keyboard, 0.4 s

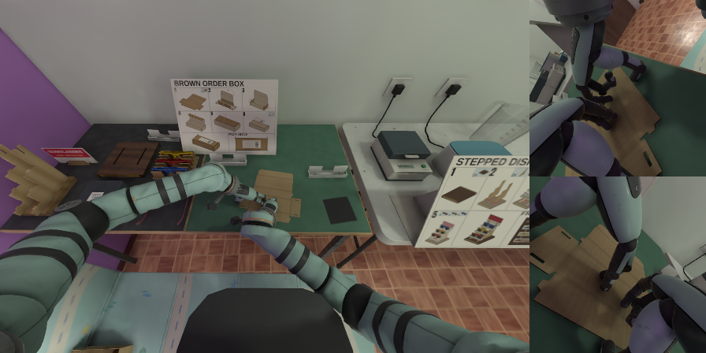R 17 611 280, 4 100 8, 42 -9 90, 28, tips 11 12 90, 13 67 92, 5 37 62. L -56 599 325, 0 99 17, -100 0 6, 81, tips 13 11 103, 19 -92 103, 2 -88 105. Base. Head 0 45. Camera 1341, 0 80 59, 100 0 0

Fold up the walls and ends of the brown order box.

R> d2 r3 w9 z2 thumb 1 -1 0 L> a1 w6 k2 e7 x9 middle 0 -1 0
